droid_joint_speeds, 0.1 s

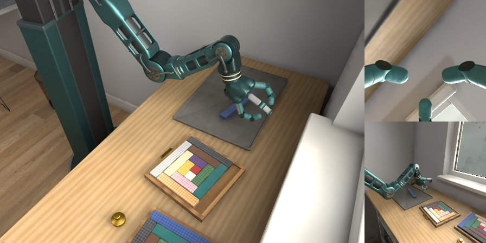R joints 7 33 93 -6 -106 -10, 686 -83 873, 86 -9 -50, 51 11 85, 48, tips 0 -32 136, 28 16 137, -27 16 136. Torso joints 554. Base. Camera 634 -785 1473, -23 67 -70, 95 32 0

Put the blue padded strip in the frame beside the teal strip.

[-0.14, -0.02, 0.04, -0.11, 0.08, -1.58, 0.68, 0.000, 0.000, 0.000, 0.000, 0.000, 0.000, 0.000, 0.000, 0.000, 0.000, 0.000, 0.000, 0.00]
